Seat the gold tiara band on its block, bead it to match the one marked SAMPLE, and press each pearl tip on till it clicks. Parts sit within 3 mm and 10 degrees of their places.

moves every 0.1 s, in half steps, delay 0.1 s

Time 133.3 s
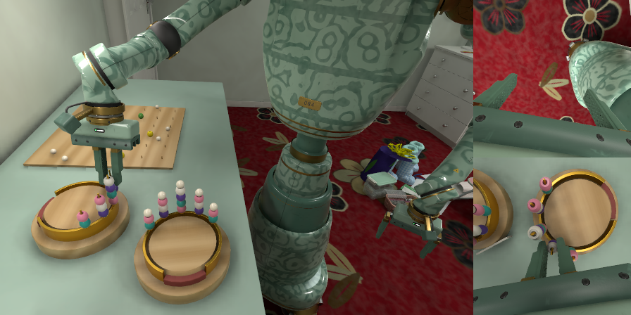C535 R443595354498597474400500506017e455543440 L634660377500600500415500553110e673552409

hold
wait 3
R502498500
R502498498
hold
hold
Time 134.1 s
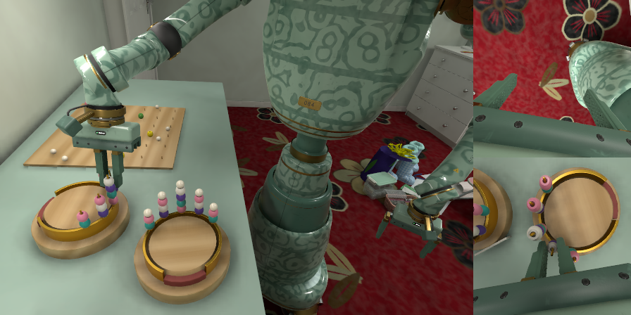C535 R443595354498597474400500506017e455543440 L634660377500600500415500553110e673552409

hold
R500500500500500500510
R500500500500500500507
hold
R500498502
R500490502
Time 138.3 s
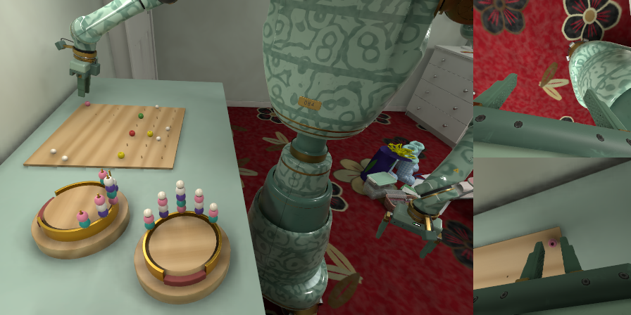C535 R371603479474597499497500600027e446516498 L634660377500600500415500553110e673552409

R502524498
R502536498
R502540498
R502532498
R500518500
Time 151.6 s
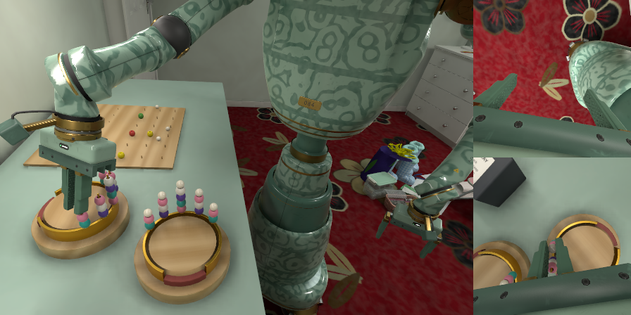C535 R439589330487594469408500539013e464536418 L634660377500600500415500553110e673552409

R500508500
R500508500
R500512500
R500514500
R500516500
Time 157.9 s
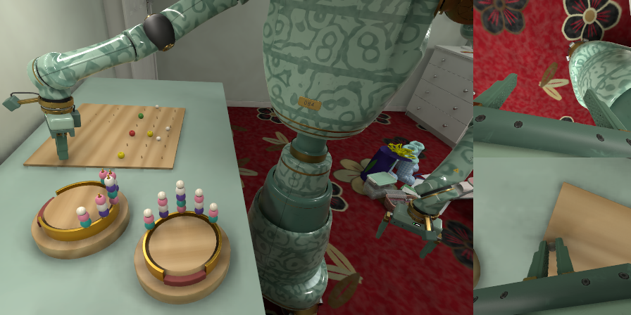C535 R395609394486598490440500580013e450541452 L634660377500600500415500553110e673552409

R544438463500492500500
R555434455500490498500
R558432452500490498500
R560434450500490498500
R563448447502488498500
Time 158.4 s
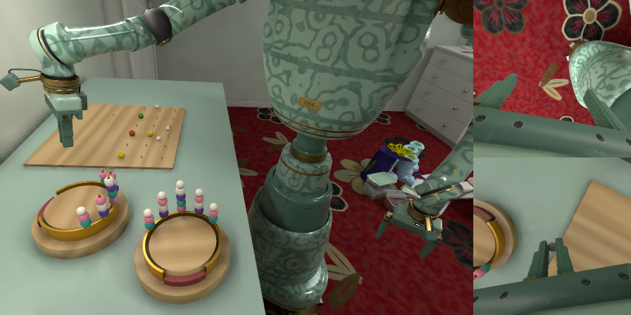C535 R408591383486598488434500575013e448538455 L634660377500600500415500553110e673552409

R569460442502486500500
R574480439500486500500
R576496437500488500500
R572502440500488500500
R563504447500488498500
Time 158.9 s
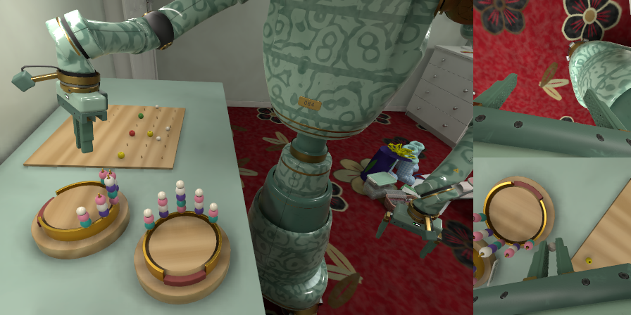C535 R428585367488598487425499566013e450538446 L634660377500600500415500553110e673552409

R544508465500492498500
R523512481500496500500
R509508492498498500500
hold
hold
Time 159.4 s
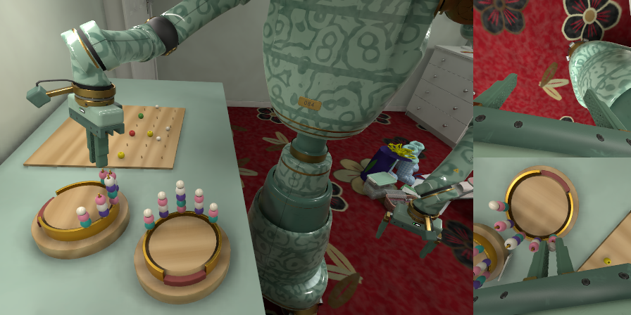C535 R436587360489598486422500562013e454540439 L634660377500600500415500553110e673552409

R500506502
R503512504
R502514502
R500512502
R500510500
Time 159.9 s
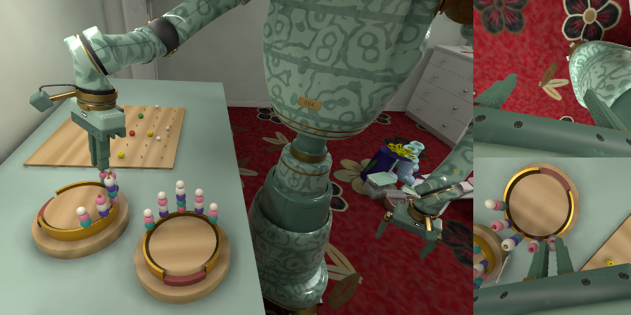C535 R437589361489598486422500562013e454541440 L634660377500600500415500553110e673552409

R500506500
R500506500
R500510500
R500512500
R500514500
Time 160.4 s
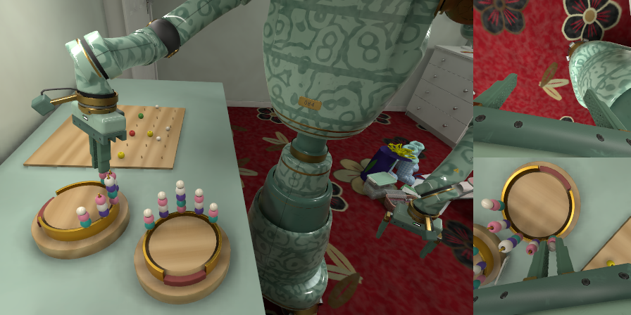C535 R437591361489598486422500562013e454542440 L634660377500600500415500553110e673552409

R500516500
R500518500
hold
hold
R500506500
R500502500
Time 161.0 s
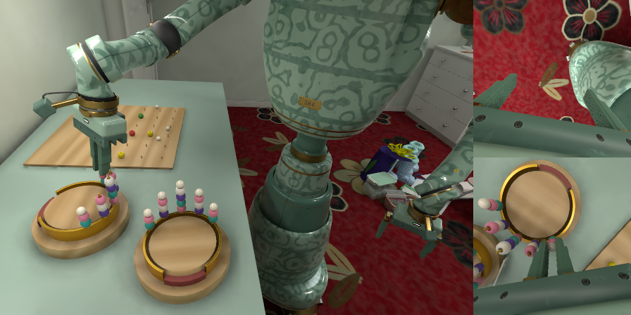C535 R437592361489598486422500562013e455542440 L634660377500600500415500553110e673552409

R500498500
R500496500
hold
hold
hold
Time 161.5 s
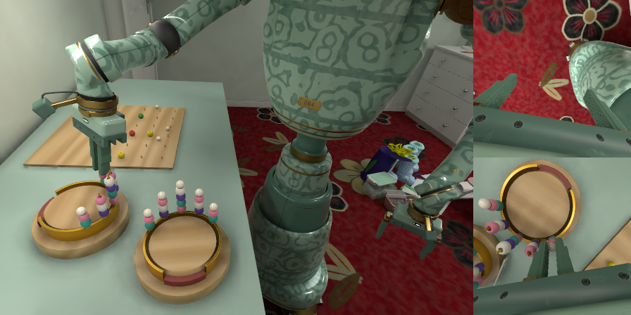C535 R437592360489598486422500562013e455542440 L634660377500600500415500553110e673552409

hold
hold
R498500502
R496502503
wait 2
R500500500500500500510
R500500500500500500507
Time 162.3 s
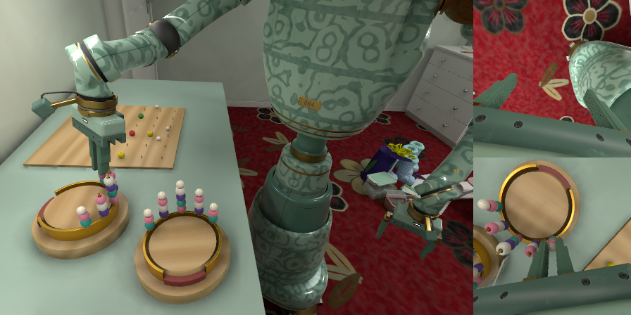C535 R436592361489598486422500562013e455542440 L634660377500600500415500553110e673552409

hold
hold
R500498500
R501486504
R502476512
R508478543500502500500
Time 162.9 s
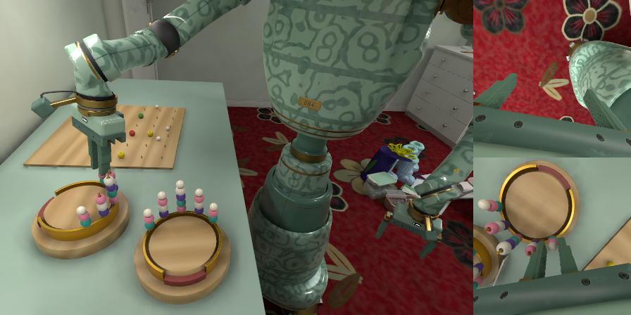C535 R436591361489598486422500562020e454542440 L634660377500600500415500553110e673552409

R514486577502504500503
R518492594
R519496602500504500500
R521502604
R521508602502504498500
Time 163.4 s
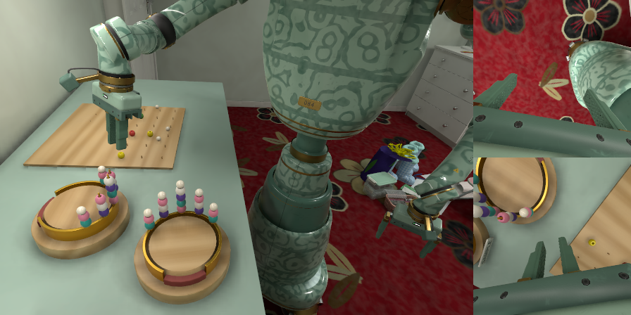C535 R440587381488598486423500564023e449540461 L634660377500600500415500553110e673552409

R519518602502504498500
R519528602502504498500e504468597
R520534598502504500500
R520538596502504500500
R517538592
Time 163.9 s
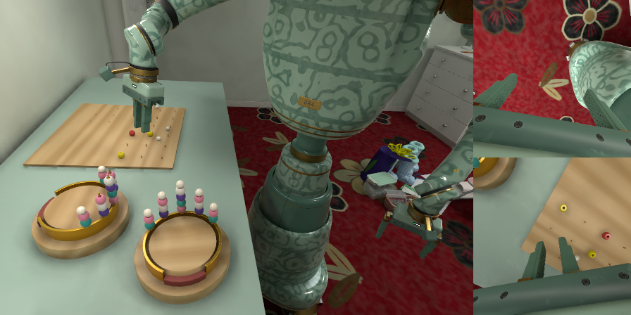C535 R445593409488598487426500567023e448532488 L634660377500600500415500553110e673552409

R515536581500502500500
R510534555500502500500
R505526528
R502514510
hold
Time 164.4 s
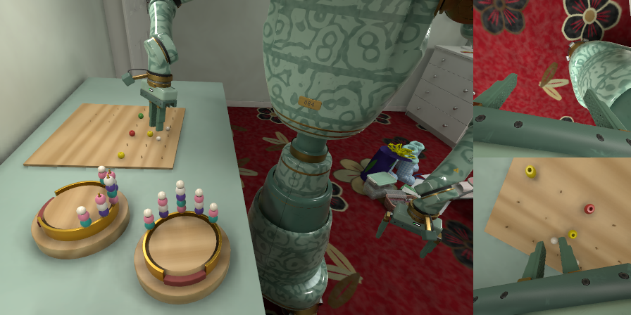C535 R448603427488598487427500568023e448520500 L634660377500600500415500553110e673552409

hold
hold
R500512502
R500524502
R502534502
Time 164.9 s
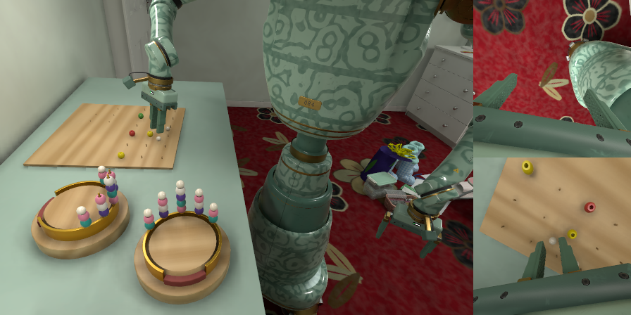C535 R448605427488598487427500568023e448521500 L634660377500600500415500553110e673552409

R502538500
R500530500
R500518500
R500508502
hold
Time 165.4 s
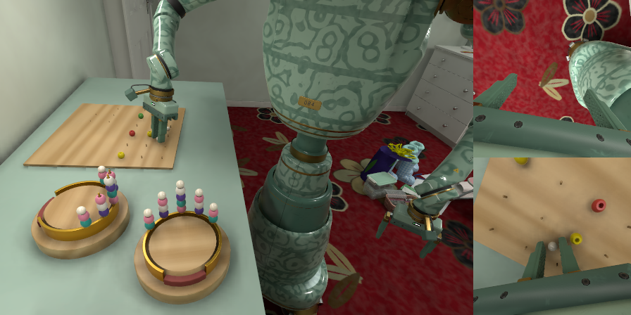C535 R448613427488598487427500568023e451527499 L634660377500600500415500553110e673552409

hold
R500500500500500500477
hold
hold
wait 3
R500486498
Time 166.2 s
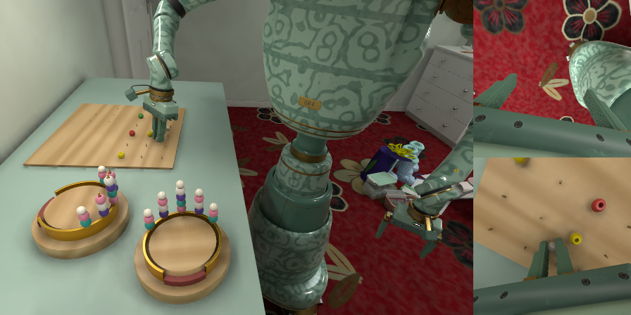C535 R448613427488598487427500568013e451527499 L634660377500600500415500553110e673552409

R501470494
R500458478500498500500
R498450458500496500500
R496444438500494498500
R497440421500492498500
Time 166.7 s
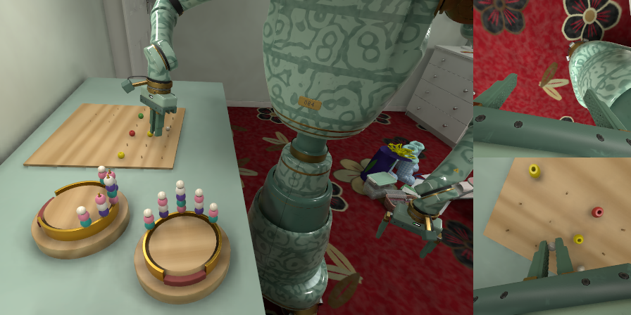C535 R448604422488598487426500567013e449526497 L634660377500600500415500553110e673552409

R497440417500490500500
R496440415500490500500
R496442415500490500500
R496444413500490500500
R496450411500490500500
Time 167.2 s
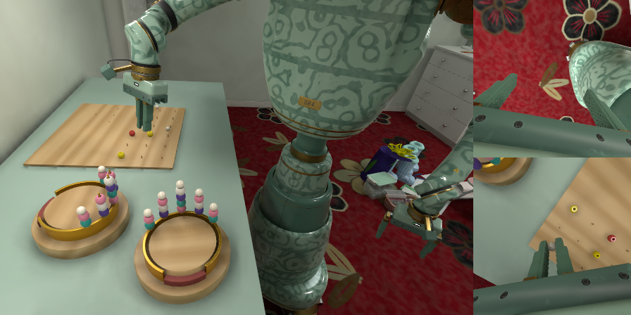C535 R447588400490599486420500560013e447535480 L634660377500600500415500553110e673552409

R495456409500490500500
R494464405498490500500
R496472401498490502500
R496486401498490502500e522508400
R495498399498488500500e531508403
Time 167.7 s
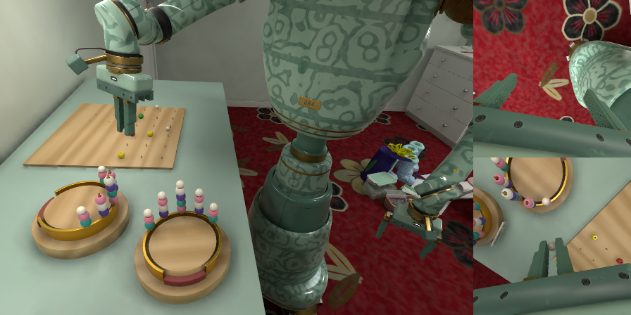C535 R446576374491599486415500552013e448537452 L634660377500600500415500553110e673552409

R495506397498488500500e537502402
R496512401498490502500
R497518409498490502500
R496524423498492500500
R496524448496494501500
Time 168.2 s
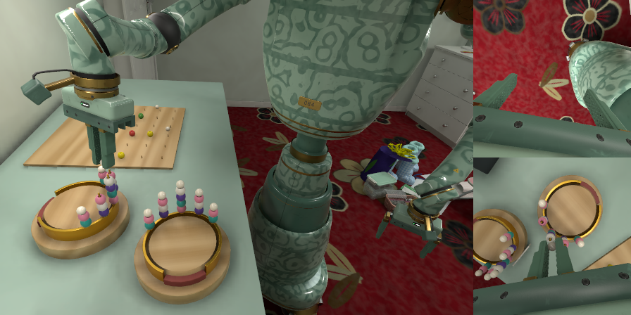C535 R446578346493599486409500542013e458536425 L634660377500600500415500553110e673552409

R497522472
R498514490
hold
hold
hold
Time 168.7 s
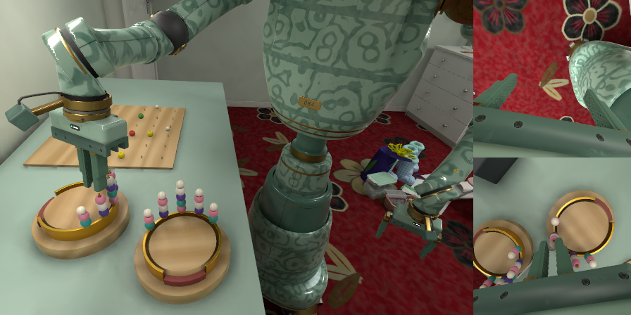C535 R445582338493598484408500540013e463534418 L634660377500600500415500553110e673552409

hold
hold
R498502502
hold
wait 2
R500506502
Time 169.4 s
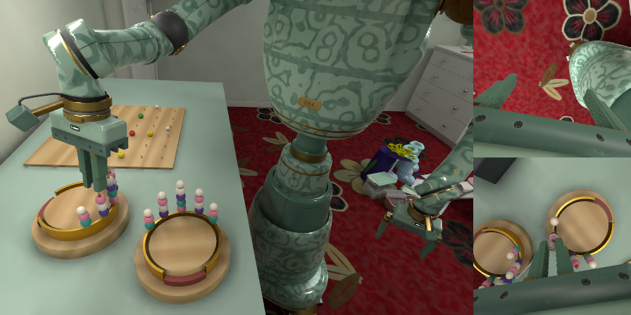C535 R445583338493598484408500540013e463534418 L634660377500600500415500553110e673552409

R500512502
R500514502
R502510500
R502508500
R500506500
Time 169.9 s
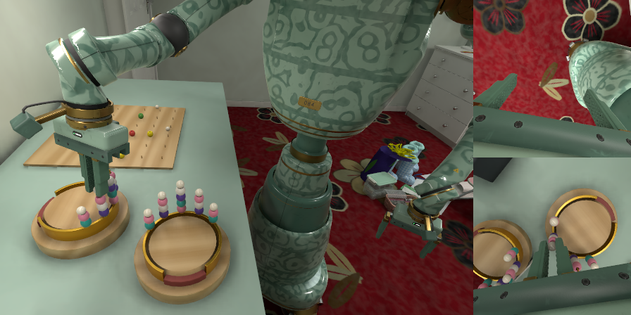C535 R445586338493598484408500540013e463535418 L634660377500600500415500553110e673552409

R500508500
R500510500
R500512502
R500514502
R498516500
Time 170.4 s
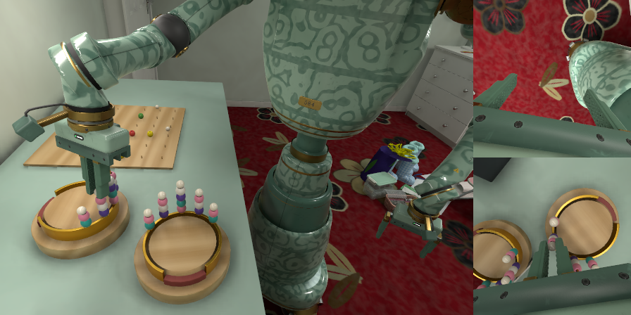C535 R445587338493598483408500540013e463536418 L634660377500600500415500553110e673552409

R500518500
R500512500
hold
R498506502
R500502502
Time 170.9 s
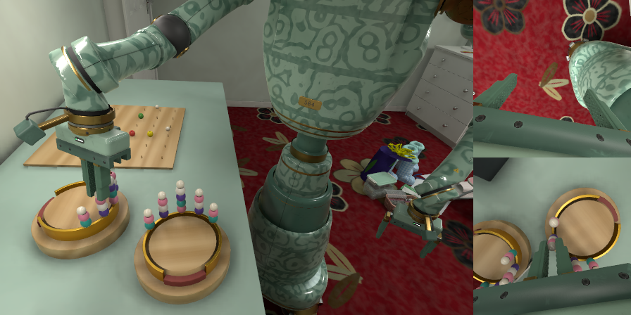C535 R445588338493598484408500540013e464536418 L634660377500600500415500553110e673552409

R500498500
R500496500
hold
hold
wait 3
R502496502
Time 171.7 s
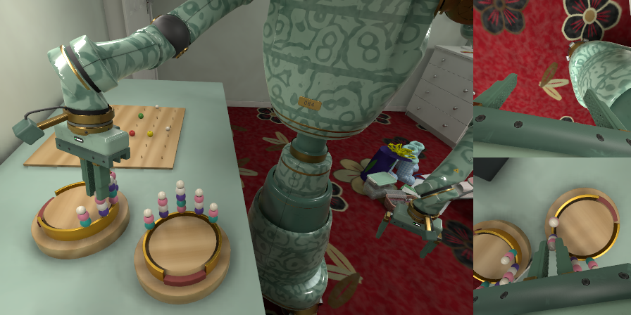C535 R445588338493598484408500540013e464536418 L634660377500600500415500553110e673552409

hold
R500498500
hold
hold
R500500500
R500502500
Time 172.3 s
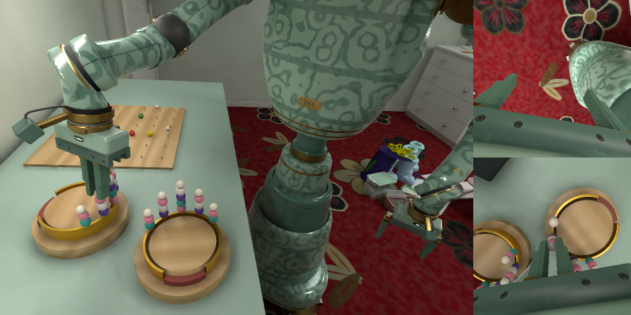C535 R445587338493598484408500540013e464536418 L634660377500600500415500553110e673552409

R500502502
R500500502500500502510
R500500502500500500507
hold
R500500500
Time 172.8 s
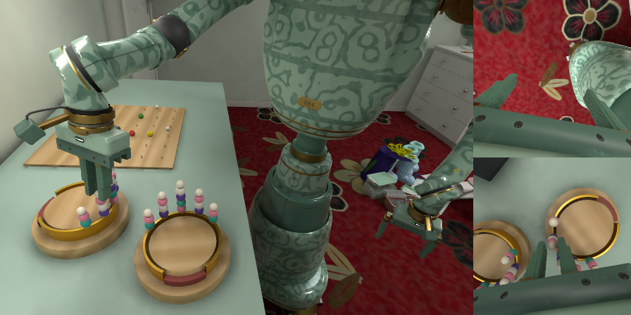C535 R445588339493598484408500540020e464536418 L634660377500600500415500553110e673552409

R500496500
R500484502
R500470510500500502503
R503462540500504502500
R505464572500510500500
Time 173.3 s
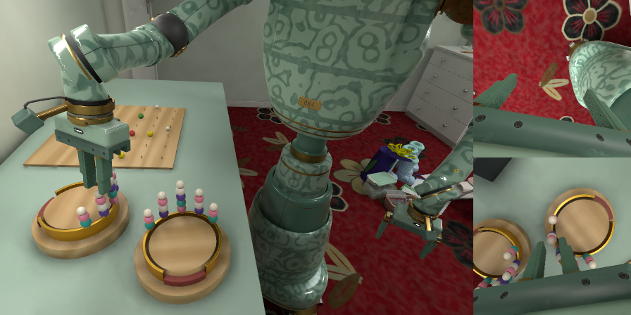C535 R445583340493598484408500540023e462536419 L634660377500600500415500553110e673552409

R508476596502512498500
R508488608502512498500
R508498610502512500500
R509502612502514500500
R509506612502514498500
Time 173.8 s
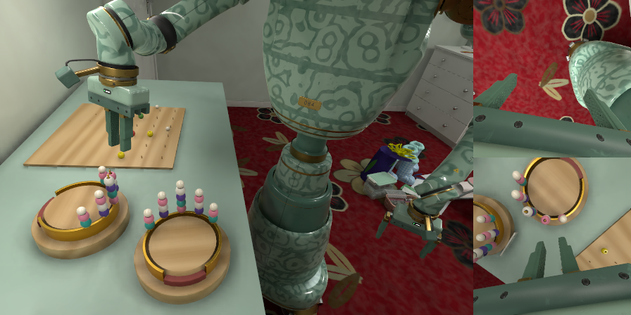C535 R447579368490598484414499550023e452541444 L634660377500600500415500553110e673552409

R510510610502514498500
R510516610502514498500
R508520608502512498500
R508526608502512498500
R508532608502514500500
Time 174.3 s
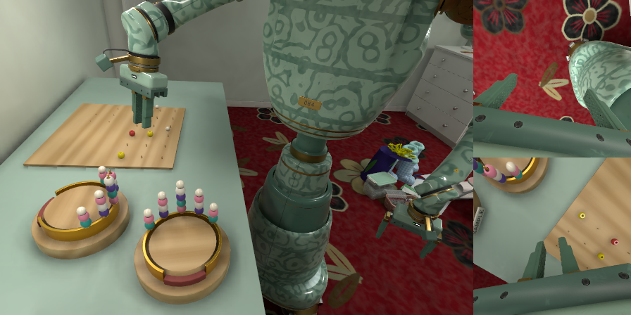C535 R449583398489598485421500561023e446536475 L634660377500600500415500553110e673552409

R508536608502514500500
R508538606502512500500
R509540602502512500500
R509542600500512500500
R507540594500510500500
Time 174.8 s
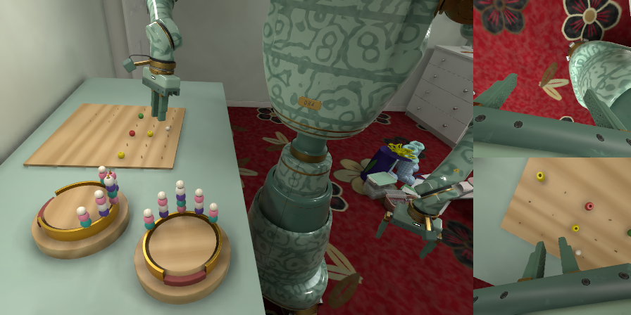C535 R451594427487598488429500570023e446516499 L634660377500600500415500553110e673552409

R508538586500508498500
R505532560500506498500
R504526532500504500500
R502516512
R500506502
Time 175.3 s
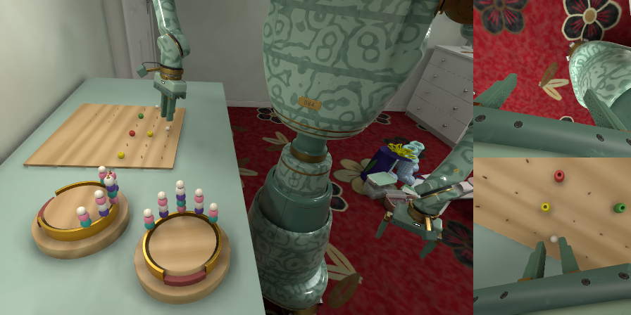C535 R453603443487598488433500574023e445499501 L634660377500600500415500553110e673552409

hold
hold
R500510500
R498524500
R498534500
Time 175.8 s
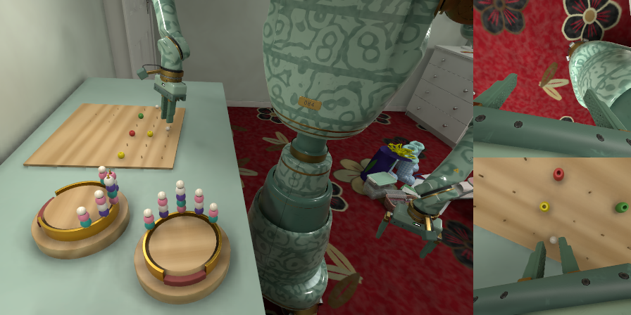C535 R452605443487598488433500574023e445501501 L634660377500600500415500553110e673552409

R498538500502500500500
R500530502
R500518500
R500508500
hold
